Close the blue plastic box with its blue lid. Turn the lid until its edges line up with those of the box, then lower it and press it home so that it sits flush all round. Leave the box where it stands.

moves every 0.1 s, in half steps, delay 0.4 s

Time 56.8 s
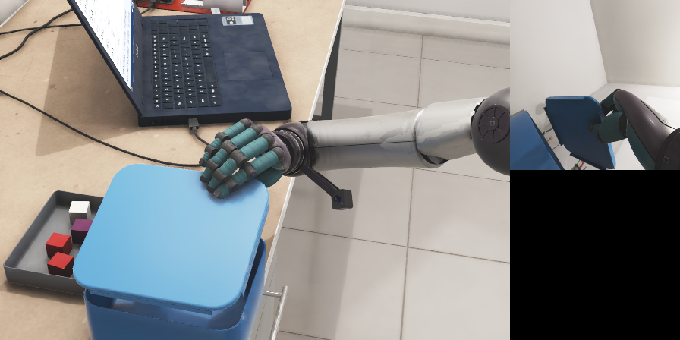C536 R493639427430516430518409462002t515539623i517558626m504555624r488551620l472553610e575611422

R500540497506494510500t500528486i503479491m501492496r500499500e508572506
R503534500e504558505
R503526503
R503516503
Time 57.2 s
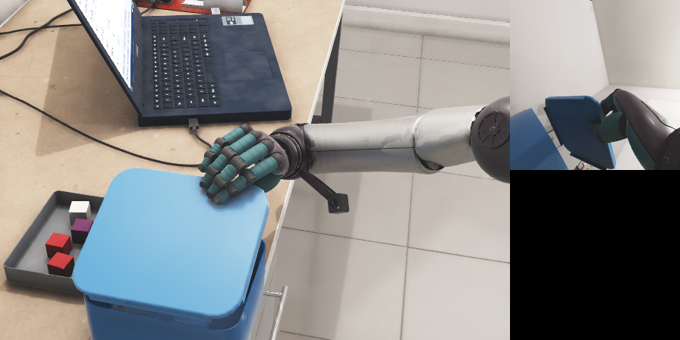C536 R493641427431515429522411460002t515539623i517558626m504555624r488551620l472553610e576614423

Re504518502
hold
hold
hold
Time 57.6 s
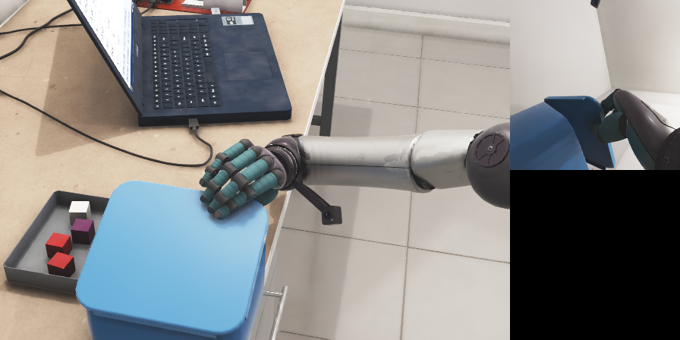C536 R493647427432514428525413459002t514539623i516558626m504555624r488551621l472553610e576624424

hold
R502498499505502496500t499522491i503482493m500494497r500499500
R503500500506502492500t499508497i501494498m500498499
R503498503511504483500t500499500i499501500m500501500r500501500l500501500
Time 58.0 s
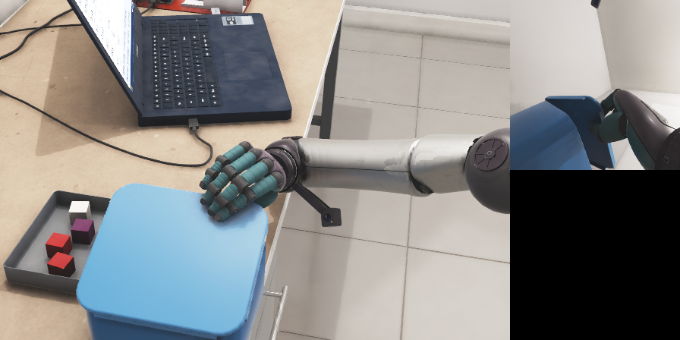C536 R493647427432514428525413459002t514539623i516558626m504555624r488551621l472553610e576626424

R505500506514506473500t500497500i499503500m500503500r500504500l500504500
R504498507517508467500t500496500i499505500m500505500r500506500l500506500
R505500509519508463500t500484500i500512500m500514501r500520501l500519500
R502500509519508460500t500484500i501512499m500512500r500518500
R503502510520508462500i503508499m500509500r500513500
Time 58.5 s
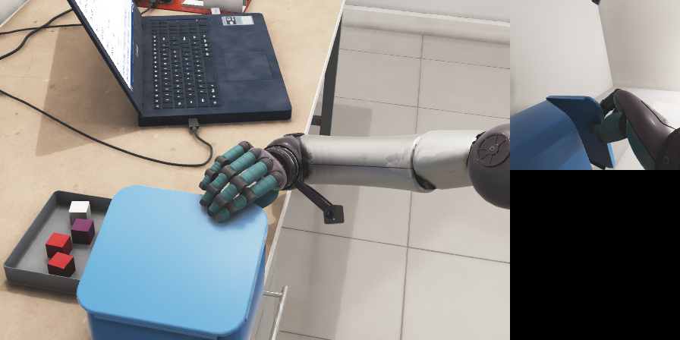C536 R493648428432519429522413456004t515538624i517559626m504556625r488551621l472553610e577623424

R504504515515506471500t500496500i503503500m500505500r500505500l501505499
R506506516i503501500
R505508519
R506510516l500501500
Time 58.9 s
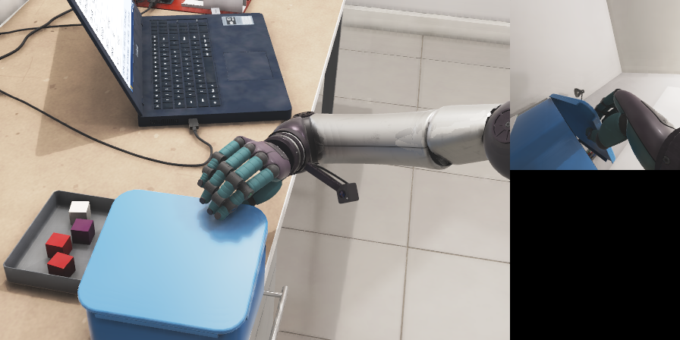C536 R494649429435538434503415448029t515525624i516570626m504567625r487568622l472570610e580614424

R505514512i501500500
R504518507
R502522506
R503524503t501498501
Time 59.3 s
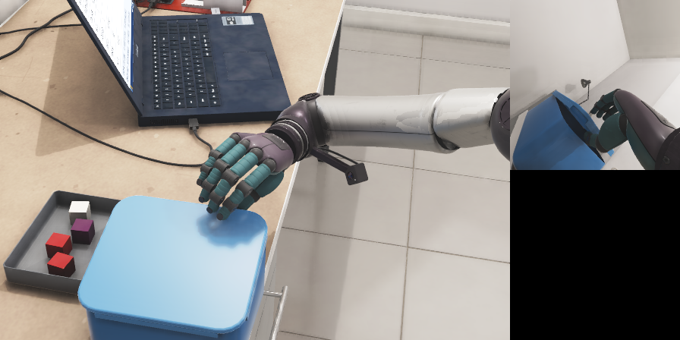C536 R494650432438550439492419443037t515520624i520573625m504572625r487572622l473574609e581610424

R503524503t501494502
R501524504t502490502
R503518510t502486503
R504512515t503481503
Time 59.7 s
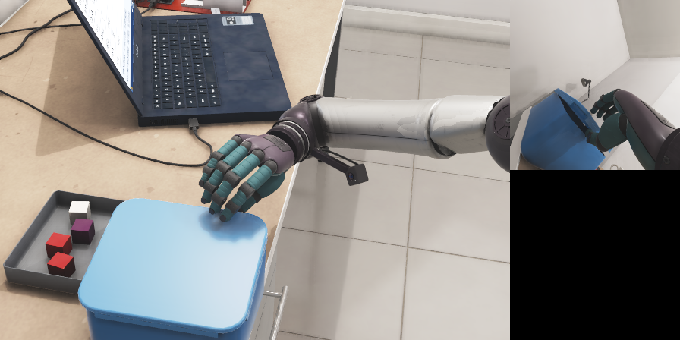C536 R495653434438550439491419442031t514526623i521573625m504572625r487573622l473575609e580613424

R505508512t503478504
Rt500497500
Rt499504499
Rt499506499
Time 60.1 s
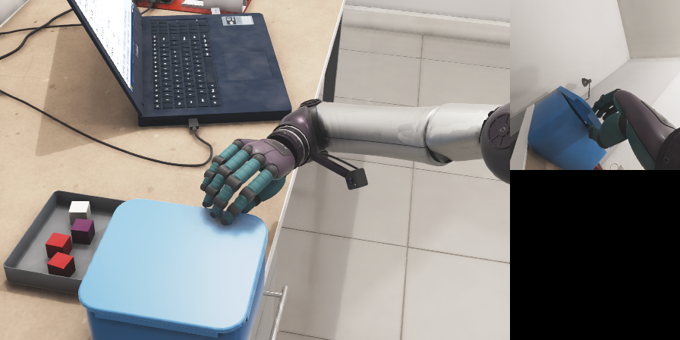C536 R495655436438549439492419442023t513535621i521573625m504572625r487573622l473575609e579617424

hold
R502498499
R502498499500502497500
R497496497502506490500
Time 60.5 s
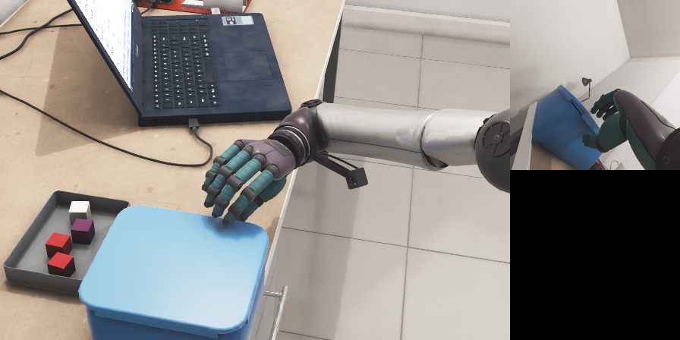C536 R495656437439550439491419442040t515518625i521573625m504572625r487573622l473575609e578619424

R493494495502510480500
R491492492502516472500
R488492489503520463500
R488490489502522459500
R488492489502522459500
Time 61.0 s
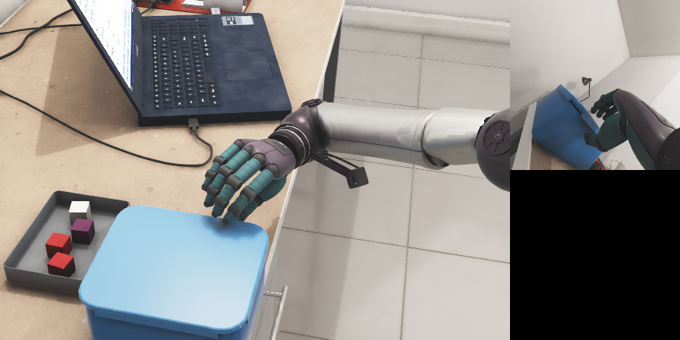C536 R495656437439551440490419442037t515521624i521573625m504572625r487573622l473575609e579618424

R489496491502520465500
R494502492502514472500
R496510495
R499516496
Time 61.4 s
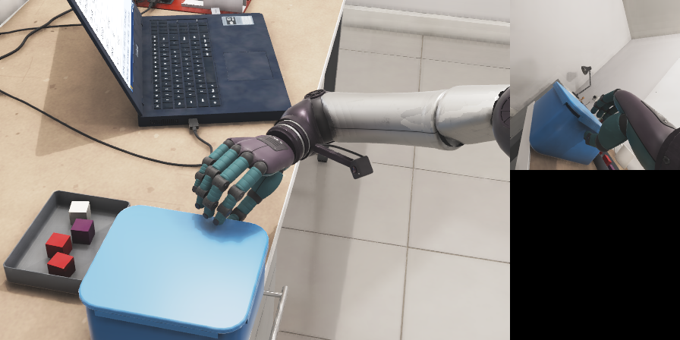C536 R493656436443562445470423444036t515521624i521573625m504572625r487573622l473575609e581607424

R502514499
R506510500502502499500
R508508504
R508506504
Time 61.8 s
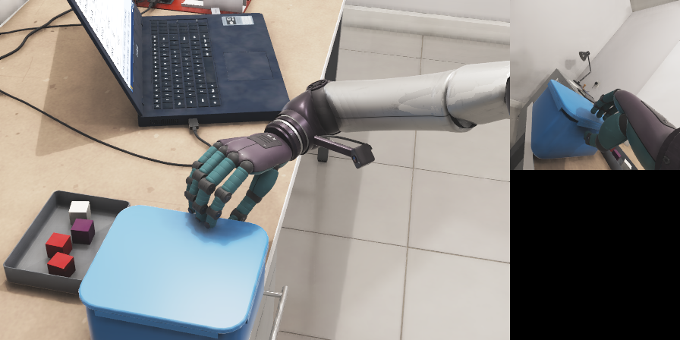C536 R492656436450571451453430446036t515521624i521573625m504572625r487573622l473575609e582599422

R507504502i500498500m501496500
Ri500497500
Ri500499500m500498500
Ri500499500
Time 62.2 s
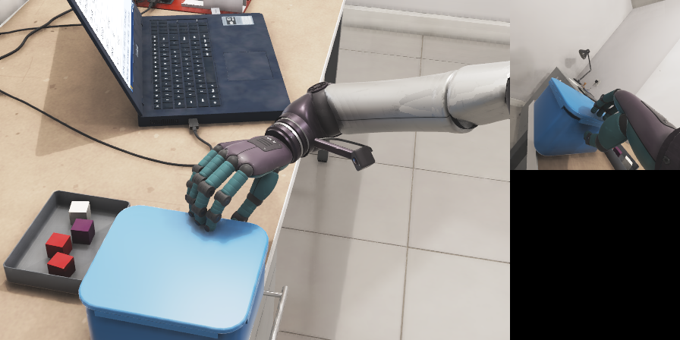C536 R493658436450572451452430447039t515521624i521574625m504575625r487573622l473575609e582599422

hold
hold
R502472499503502495500i500499500m500498499
R500444497507504489500
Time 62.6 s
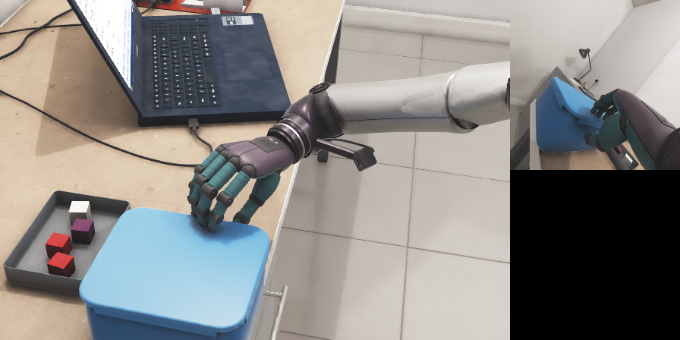C536 R493658436451572452451431447037t515521624i521573625m504573626r487573622l473575609e583600422

R497422490513508481500m500499500
R489422478519510473500m500501500
R479442466523514468500
R473466455526518465500m500501500
R472488451527520464500
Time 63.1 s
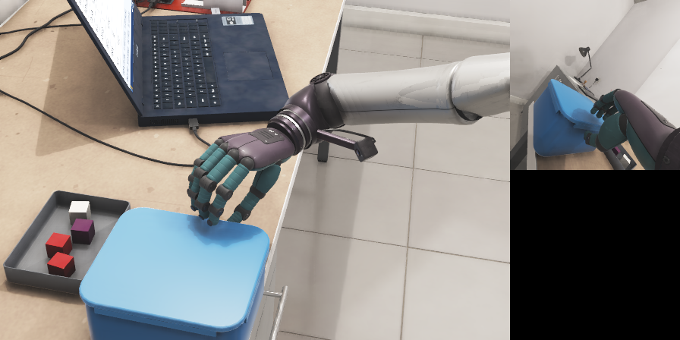C536 R493654437452575453448434446035t515521624i521572625m504571625r487573622l473575609e583596421

R471496446529520463500
R471502446529520463500
R468502446529520463500i500501500
R468504446529520463500
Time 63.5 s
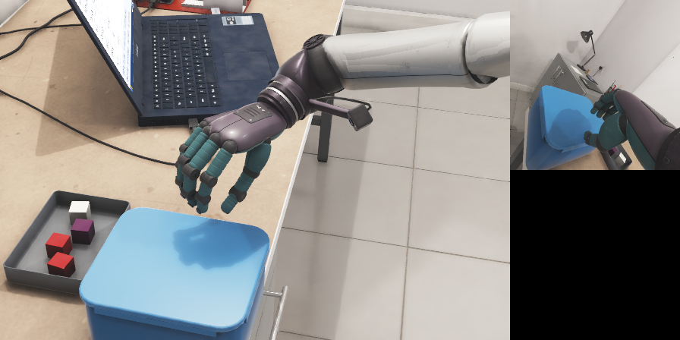C536 R490646432463587466434450444036t515521624i521572625m504572625r487573622l473575609e582581413

R468504446530520464500
R469510450527518467500
R474518457524516472500
R483530470516512481500
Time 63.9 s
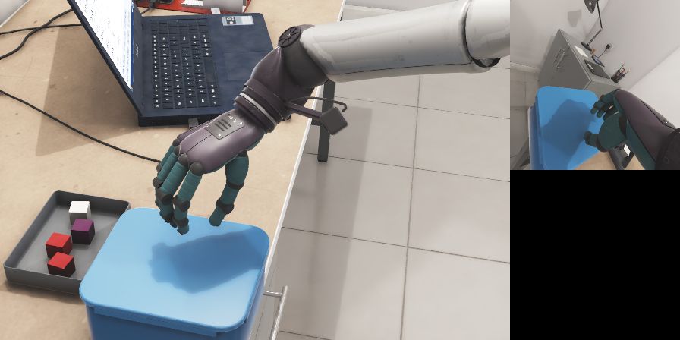C536 R486647425480596483420474446036t515521624i521572625m504572625r487573622l473575609e578568402

R490536482
R496536493
R500530497
R502528499502500499500
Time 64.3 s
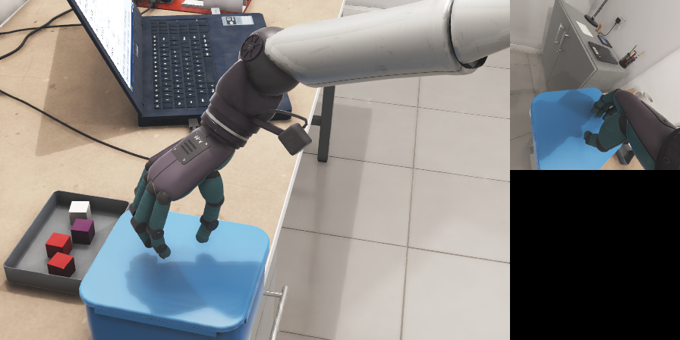C536 R481650418497600498412496452036t515521624i521573625m504572625r487573622l473575609e571562390

R502534499
R503534500t500505500i500498500m500499500
Rt500510499i500496500m500498500
hold
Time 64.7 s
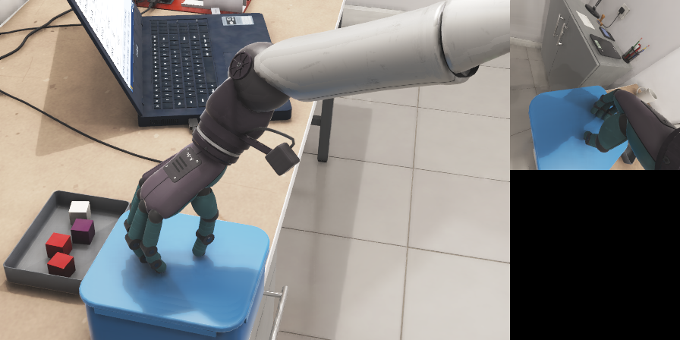C536 R480653417499600500411499454037t515520624i521572625m504572625r487573622l473575609e568562388

hold
hold
R503508500t500508499
R506482500t500504500i499500500m500503500r500503500l500503501
R512448505t500495500i500507500m500510500r500508500l500508501
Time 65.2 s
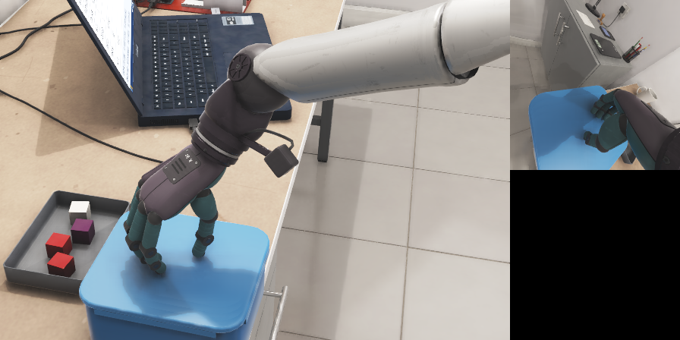C536 R480654417499600501411500454036t515521624i521572625m504570625r487573622l473575609e568562388

R525412511t500485501i500512500m500513500r500511500l500510500
R541390518t500485500i500511500m500511500r500509500l500508499
R555392525t500491500
R557410528
R549430524
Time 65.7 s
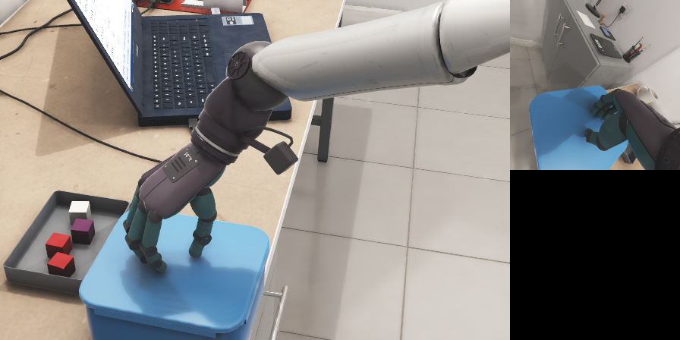C536 R481652417500600500411500454034t515524624i521573625m504574625r487576622l472579610e569561388

R534454516
hold
hold
hold
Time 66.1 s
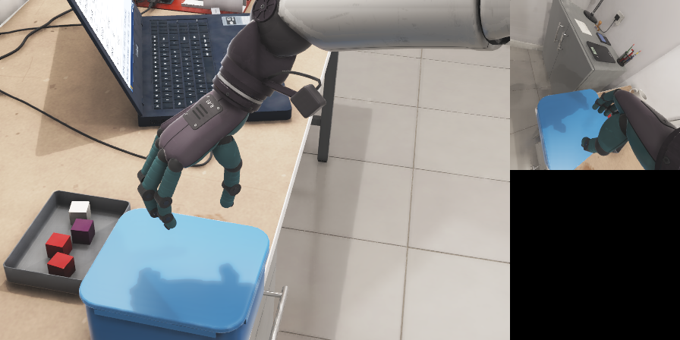C536 R488636420500600501411500454059t515510624i521584625m504584625r487584622l472587609e576555384

hold
hold
hold
hold
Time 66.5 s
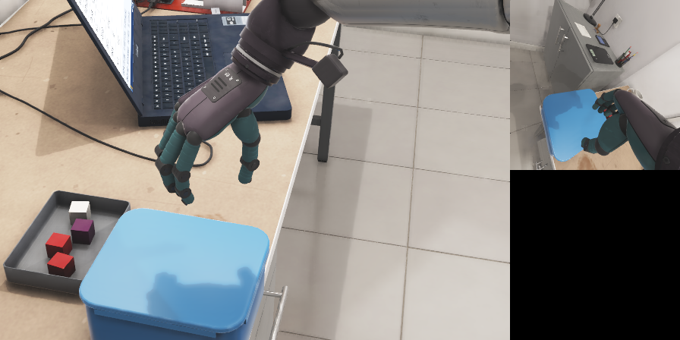C536 R492630422500600501411500454060t515509624i521584625m504584625r487584622l472587609e578553383

hold
hold
hold
hold
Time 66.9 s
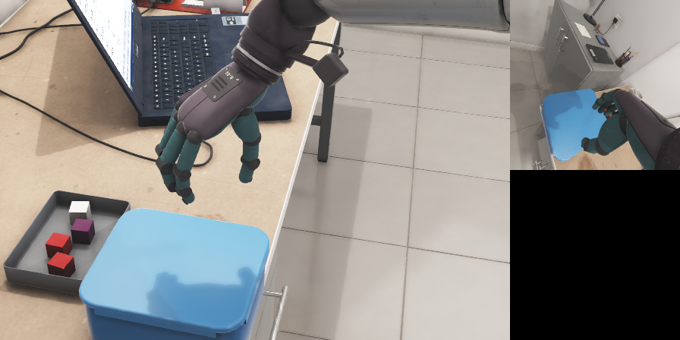C536 R492630422500600500411500454060t515509624i521584625m504584625r487584622l472587609e578553383

hold
hold
hold
hold
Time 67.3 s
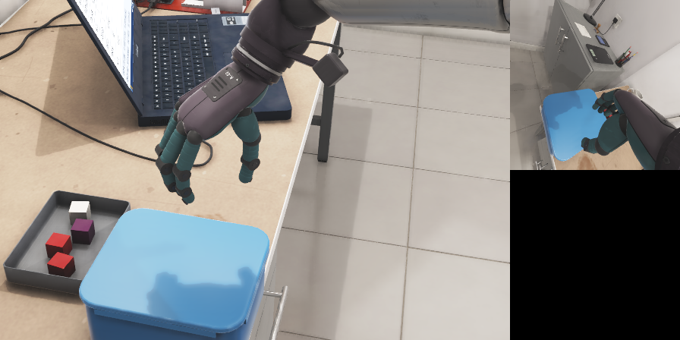C536 R492630422500600500411500454060t515509624i521584625m504584625r487584622l472587609e578553383

done
